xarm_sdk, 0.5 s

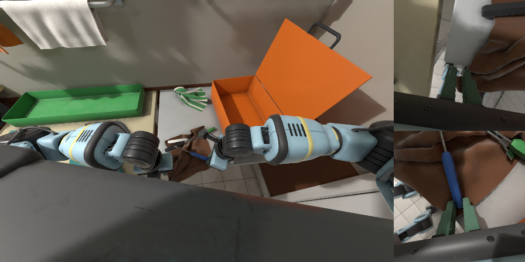R 374 -11 800, 6 28 -96, 99 -15 1, 14. L 291 164 807, 0 0 -100, 28 -96 0, 12. Base. Head 9 57. Camera 178 11 1307, 53 9 -84, 16 -99 0
right.set_servo_cartesian([374.2, -11.4, 800.5, 179.2, -16.7, 81.5])
right.set_gripper_position(111)
left.set_servo_cartesian([290.8, 164.4, 806.5, -180.0, -0.2, 16.5])
left.set_gripper_position(89)
base.move(0.0, 0.0, 0.0)
head.move(9.3, 57.2)

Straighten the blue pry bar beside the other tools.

right.set_servo_cartesian([374.4, -11.4, 799.5, 179.2, -16.6, 81.5])
right.set_gripper_position(0)
left.set_servo_cartesian([277.2, 166.8, 810.3, -180.1, -0.3, 16.6])
left.set_gripper_position(214)
head.move(9.2, 57.2)
